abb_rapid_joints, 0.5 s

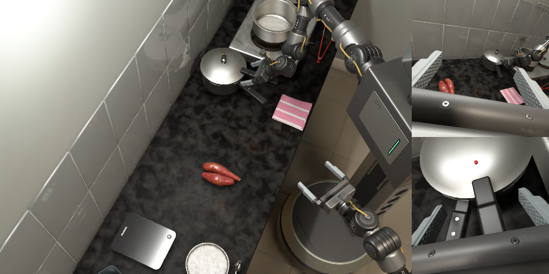R joints 22 91 -87 125 24 -65 -70, 331 -600 974, 51 -52 -68, -72 -70 -1, 110. L joints 50 50 -37 142 -37 -6 -87, 420 75 1313, 28 -95 -10, -96 -29 4, 110. Torso joints 883. Camera 992 524 2666, -19 -45 -87, -94 35 2
T_ROB_R: MoveAbsJ [22.2,90.6,-86.9,125.3,24.1,-64.7,-70.3], vmax, fine, tool0;
T_ROB_R: g_MoveTo 110.0;
T_ROB_L: MoveAbsJ [50.0,50.1,-36.7,141.7,-37.4,-6.4,-87.1], vmax, fine, tool0;
T_ROB_L: g_MoveTo 110.0;
Set_torso [883.2];

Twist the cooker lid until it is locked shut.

T_ROB_R: MoveAbsJ [34.5,88.6,-73.6,126.4,-46.9,-61.0,-14.9], vmax, fine, tool0;
